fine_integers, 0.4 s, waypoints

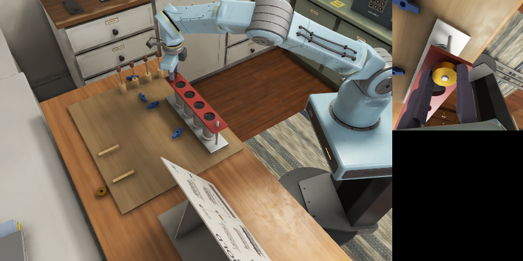R 662 -186 997, 1 -1 -100, -34 -94 0, 29. Camera 640 693 1703, -4 -64 -76, -100 8 -2
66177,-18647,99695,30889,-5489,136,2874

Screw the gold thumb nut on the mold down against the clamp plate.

66953,-19011,99699,31118,4078,153,4375
